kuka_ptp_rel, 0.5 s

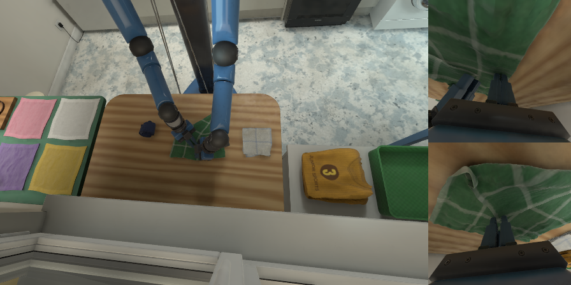R joints -27 14 73 8 -64 -20, 537 47 159, 29 28 -91, -71 71 0, 11. L joints -3 26 52 33 -73 -85, 594 77 158, 9 -52 -85, 98 18 -1, 4. Torso joints 718. Base. Camera 812 276 1028, -31 -14 -94, -8 99 -12

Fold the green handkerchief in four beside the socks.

R: PTP_REL {A1 0.09, A2 0.16, A3 -0.99, A4 0.14, A5 0.76, A6 -0.20}
R: GRIP(6.9)
L: PTP_REL {A1 0.04, A2 0.71, A3 -1.84, A4 0.17, A5 0.88, A6 -0.64}
L: GRIP(7.0)
